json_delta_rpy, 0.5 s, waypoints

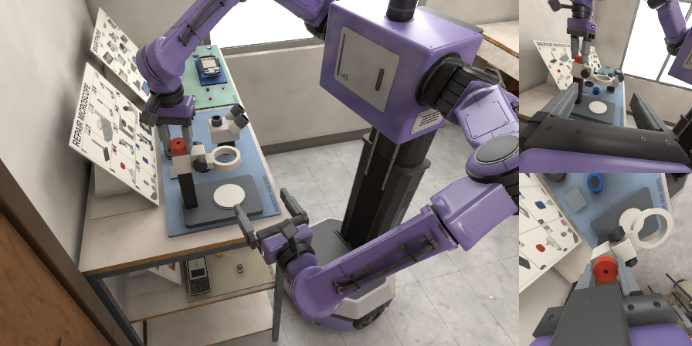R 604 -78 1084, 0 1 -100, -83 55 0, 43. L 512 171 1067, -7 -100 0, -100 7 0, 94. Base. Camera 739 575 1607, -34 -63 -70, -88 48 0

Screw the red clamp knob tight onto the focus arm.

{"right": {"position": {"x": -0.5, "y": -0.7, "z": -0.1}, "rotation": {"roll": -0.1, "pitch": 0.0, "yaw": -6.3}, "grip": 0.36}, "left": {"position": {"x": -0.2, "y": 0.1, "z": 0.2}}, "base": {"forward": -0.1, "left": 0.0, "turn_left": 0.0}}
